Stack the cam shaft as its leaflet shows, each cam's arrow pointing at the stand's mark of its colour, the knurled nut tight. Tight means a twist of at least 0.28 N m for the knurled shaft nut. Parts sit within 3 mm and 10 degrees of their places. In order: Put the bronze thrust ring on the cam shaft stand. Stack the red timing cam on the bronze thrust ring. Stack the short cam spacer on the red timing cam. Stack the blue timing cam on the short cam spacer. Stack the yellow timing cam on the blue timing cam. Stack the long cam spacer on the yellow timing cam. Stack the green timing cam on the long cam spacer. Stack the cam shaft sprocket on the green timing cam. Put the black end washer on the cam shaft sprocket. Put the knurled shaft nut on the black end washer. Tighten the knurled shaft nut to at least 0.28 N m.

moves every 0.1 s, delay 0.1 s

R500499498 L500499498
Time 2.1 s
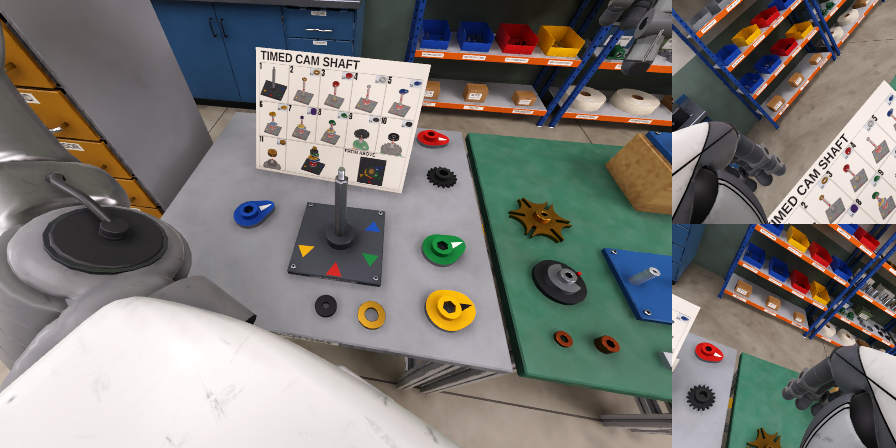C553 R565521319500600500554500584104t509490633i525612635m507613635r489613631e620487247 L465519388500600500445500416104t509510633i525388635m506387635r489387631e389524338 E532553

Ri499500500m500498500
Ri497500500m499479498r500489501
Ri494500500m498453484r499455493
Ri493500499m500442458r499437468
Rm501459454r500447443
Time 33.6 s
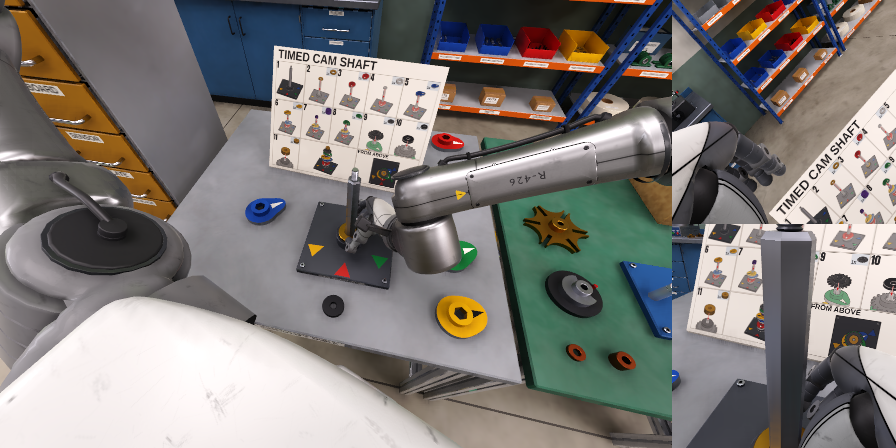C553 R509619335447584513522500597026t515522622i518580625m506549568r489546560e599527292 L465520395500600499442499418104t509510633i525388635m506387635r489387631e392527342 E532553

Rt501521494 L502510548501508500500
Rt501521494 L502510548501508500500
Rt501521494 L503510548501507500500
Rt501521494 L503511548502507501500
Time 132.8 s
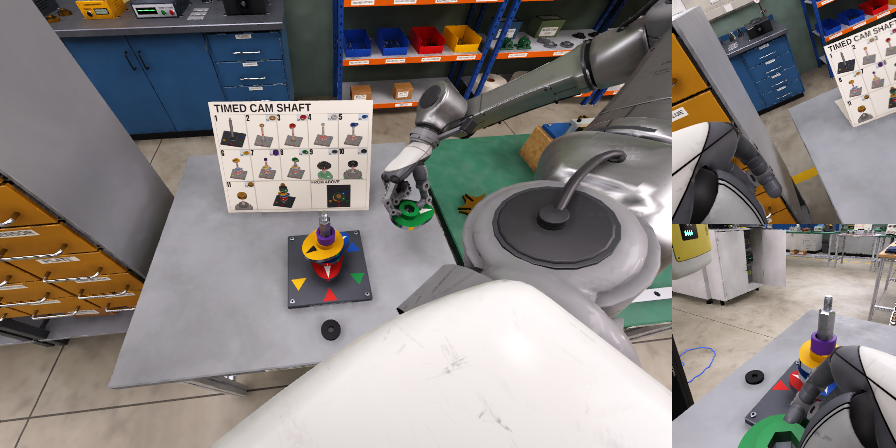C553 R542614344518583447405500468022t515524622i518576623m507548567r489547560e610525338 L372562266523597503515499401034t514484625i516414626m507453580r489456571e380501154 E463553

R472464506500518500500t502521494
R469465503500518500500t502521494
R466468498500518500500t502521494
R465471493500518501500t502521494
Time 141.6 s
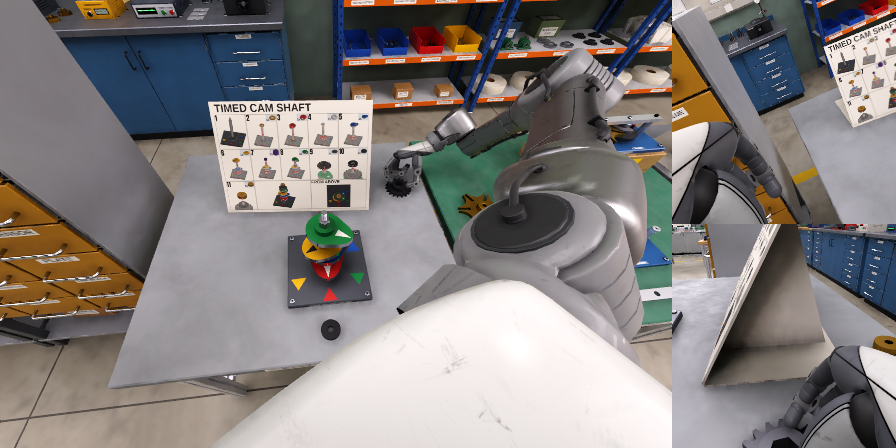C553 R553648401478582448408500538024t515522624i517578625m507547577r489544569e595554354 L372561266522597503515500401034t514484625i516414626m507453580r489456571e381501154 E463553

Rt499495499i499507500
Ri499503500
Rt500498501
hold
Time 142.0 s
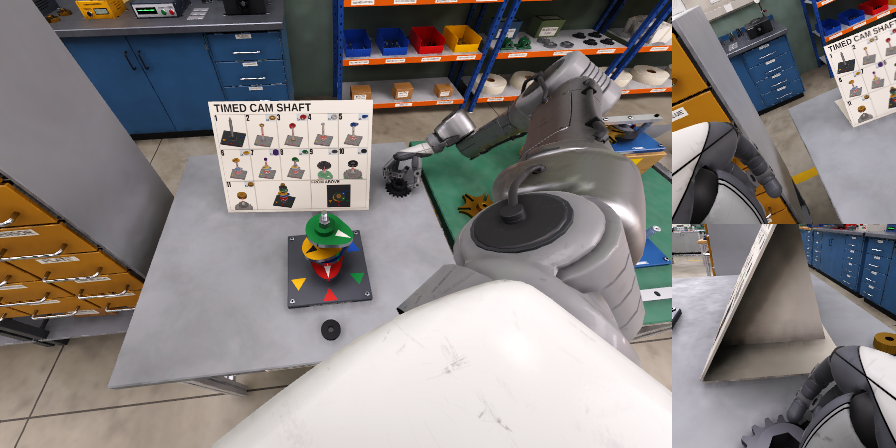C553 R553650400478582448408500539032t514517623i516585624m507547580r489544571e595555354 L372561266522597503515500401034t514484625i516414626m507453580r489456571e381501154 E463553

R500498498
R500497499i500499500
hold
hold
hold
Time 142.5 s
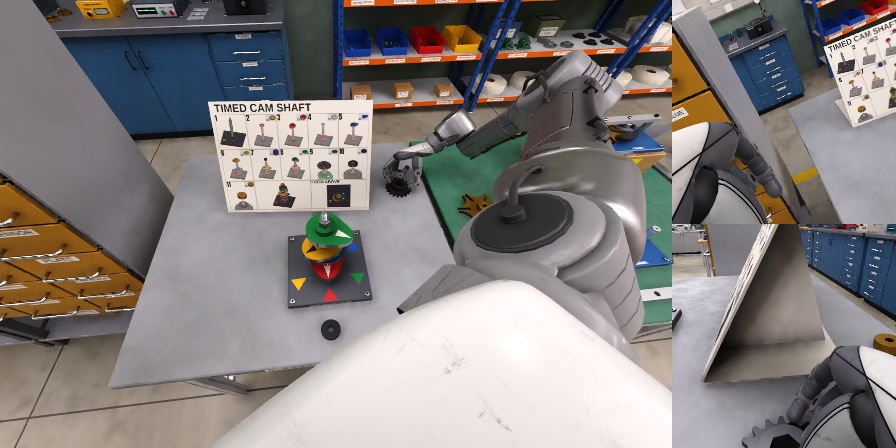C553 R553649401478583448408500539032t514517624i516584624m507547580r489544571e595555354 L372561266522597503515500401034t514484625i516414626m507453580r489456571e381501154 E463553

R501499498t501503498i501496499
R501500498t501504498i501495499
Rt501504499
R500500499t501503500i500499500
R500500499
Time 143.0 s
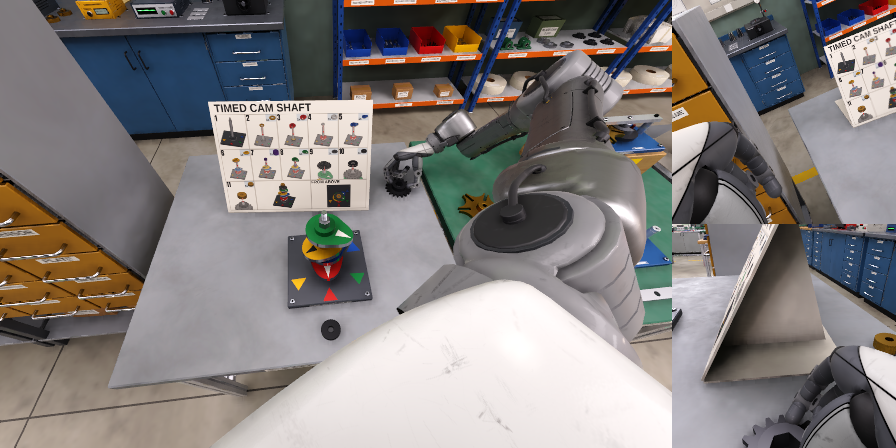C553 R553649400478583448408500539027t515521622i517580624m507547580r489544571e595555354 L372561266522597503515500401034t514484625i516414626m507453580r489456571e381501154 E463553

R500500499t500502500
R500500499t499500500i500496499
Rt500508499i502488497m500500497r500500498
Rt501516496i503481493r500500497
Rt501519495i503481493m500500496r500500497
Rt501521494i503479492m500500497r500500497
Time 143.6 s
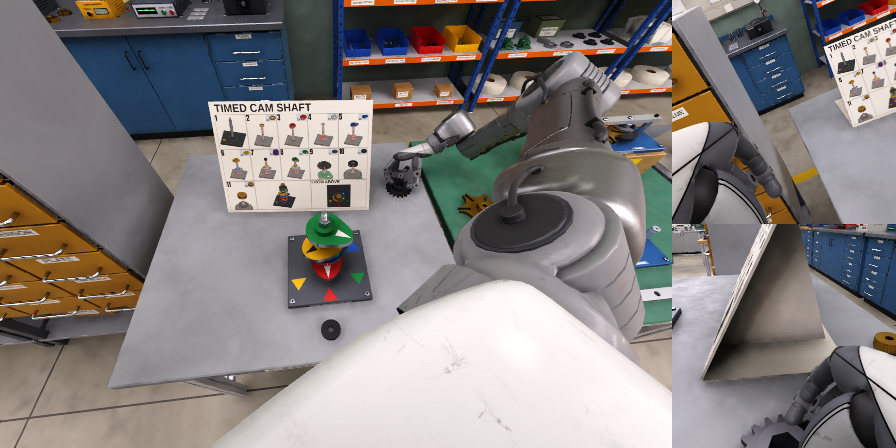C553 R553650401478583448408500539023t515523622i517577623m507547578r489544569e595555354 L372561266522597503515500401034t514484625i516414626m507453580r489456571e381501154 E463553

R500498498t501521495i503480493m500500497r500500497
R500493498t501520495m500500497r500500497
R500486498500499500500t501520495m500500497r500501497
R502474494500498500500t501520495m500500497r500501497
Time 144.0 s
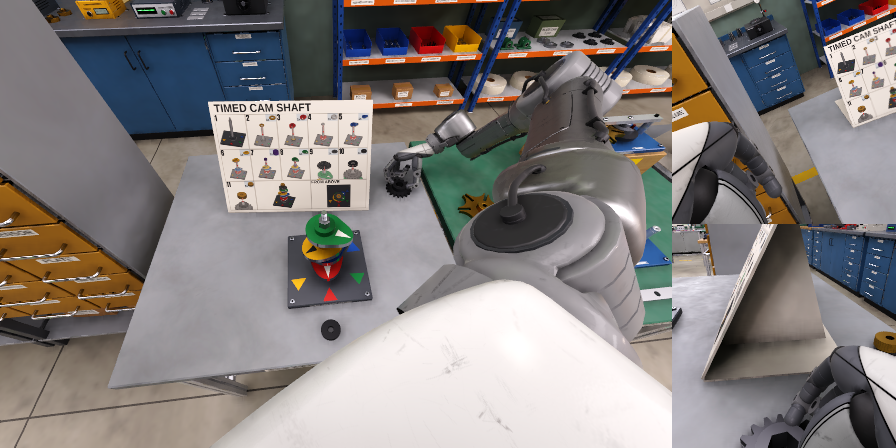C553 R553649400478582448408500538022t515523622i517577623m507547574r489544566e596554354 L372561266522597503515500401034t514484625i516414626m507453580r489456571e381501154 E463553

R504464488500496500500t501520494m500500497r500501497
R505457477500491500500t501520494m500500497r500501497
R504456467500487500500t501520494m500500497
R499456462499485500500t501520495m500501498r500501498
